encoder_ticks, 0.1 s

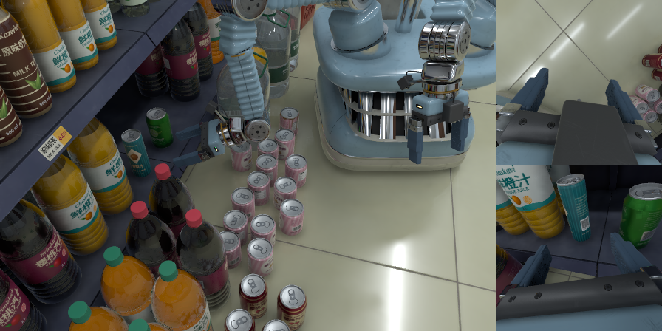R joints 49 56 -1 113 37 -82 -7, 332 -654 204, 7 -95 -32, -100 -7 0, 94. L joints -65 56 -37 100 -4 33 61, 510 -66 357, 32 12 -94, 34 -94 0, 94. Torso joints 78. Camera 1128 -431 950, -70 -4 -71, -2 100 -3
2606,2689,2033,3334,2466,1110,1971,94,1313,2686,1624,3184,1999,2423,2745,94,78

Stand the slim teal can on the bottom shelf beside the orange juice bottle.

2604,2690,2034,3337,2470,1104,1972,94,1313,2686,1624,3184,1999,2422,2745,94,78
